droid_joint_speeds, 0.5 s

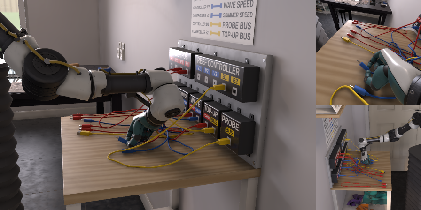R joints 17 44 64 87 -96 -58, 355 -416 0, -38 31 -87, 62 78 1, 0, tips 16 34 107, 19 54 108, 6 45 63, -10 43 56, -22 42 51. Torso joints 406. Base. Camera -236 -1115 373, 69 67 -26, 70 -72 1

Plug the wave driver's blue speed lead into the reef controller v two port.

[0.00, 0.00, -0.01, 0.00, 0.00, -0.01, 1.00, 0.001, 0.002, 0.000, 0.001, 0.000, 0.000, 0.000, 0.000, 0.000, 0.000, 0.000, 0.000, 0.000, 0.000, 0.000, 0.000, 0.000, 0.000, 0.000]
